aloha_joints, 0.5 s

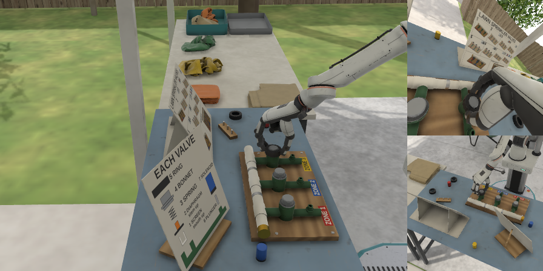R joints 5 16 112 -48 27 54, 666 -96 942, 0 0 -100, 85 -53 0, 51, tips 21 30 177, 35 101 178, 9 103 178, -14 61 80, -31 59 72. Torso joints 503. Base. Camera 887 1140 1723, 2 -86 -51, -100 -2 -1
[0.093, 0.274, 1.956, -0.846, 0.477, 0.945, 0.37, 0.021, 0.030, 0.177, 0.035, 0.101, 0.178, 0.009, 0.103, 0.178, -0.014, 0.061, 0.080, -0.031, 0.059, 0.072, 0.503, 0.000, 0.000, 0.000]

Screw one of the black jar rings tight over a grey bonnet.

[-0.051, 0.435, 1.727, -1.108, 1.142, 1.486, 0.26, 0.024, 0.043, 0.174, 0.034, 0.093, 0.177, 0.009, 0.098, 0.176, -0.014, 0.061, 0.079, -0.031, 0.059, 0.072, 0.503, 0.000, 0.000, 0.000]
